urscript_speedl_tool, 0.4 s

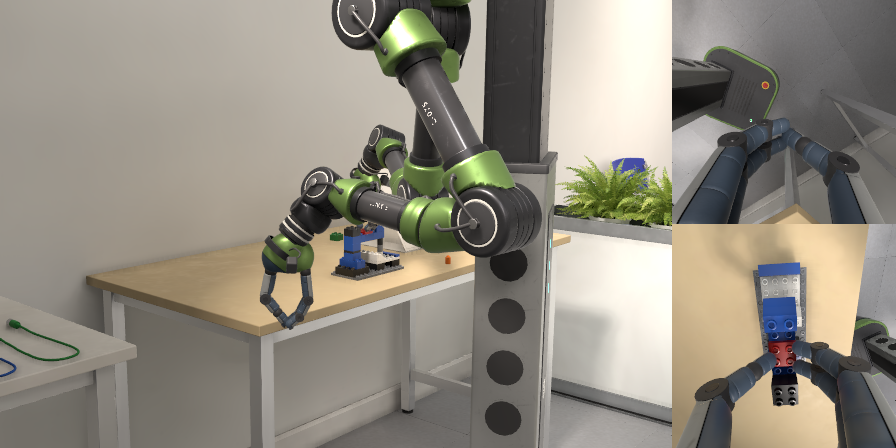R 77 399 2236, 0 100 0, 76 0 -66, 17, tips 0 -17 144, 12 17 146, -12 17 146. L -84 428 1455, 0 100 0, -100 0 -5, 0, tips 0 6 144, 12 -3 146, -12 -3 146. Base. Camera 1310, 0 17 98, 100 0 0

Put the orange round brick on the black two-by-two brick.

speedl(in_tool([0.024, 0.011, -0.073, 0.00, 0.00, 0.06]), a=5) # right
rq_move(177) # right
set_thumb([0.000, -0.006, 0.000]) # right
set_index([0.000, 0.005, 0.000]) # right
set_middle([0.000, 0.007, 0.002]) # right
speedl(in_tool([-0.001, 0.000, 0.000, 0.00, 0.00, 0.00]), a=5) # left
rq_move(255) # left
set_thumb([0.000, 0.000, 0.000]) # left
set_index([0.000, 0.000, 0.000]) # left
set_middle([0.000, 0.000, 0.000]) # left
set_base([0.000, 0.000, 0.000])
